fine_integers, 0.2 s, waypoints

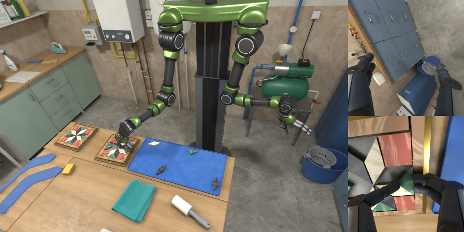R 507 -461 875, 0 0 -100, -2 100 0, 23, tips 0 -20 129, 12 20 131, -12 20 131. L 156 584 952, 17 68 -71, -48 -58 -66, 126, tips 0 75 145, 12 -74 147, -12 -74 147. Base. Camera 1182 211 1874, -70 -30 -65, -32 94 -9
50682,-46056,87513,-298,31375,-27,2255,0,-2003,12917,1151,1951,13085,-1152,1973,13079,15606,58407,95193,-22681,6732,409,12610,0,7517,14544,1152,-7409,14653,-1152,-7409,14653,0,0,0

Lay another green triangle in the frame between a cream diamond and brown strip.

50677,-46103,87995,-294,31373,-25,2255,0,-2154,12917,1152,2000,13086,-1151,2023,13080,15618,58398,95196,-22683,6733,408,12610,0,7519,14543,1152,-7410,14652,-1151,-7410,14652,4,11,2
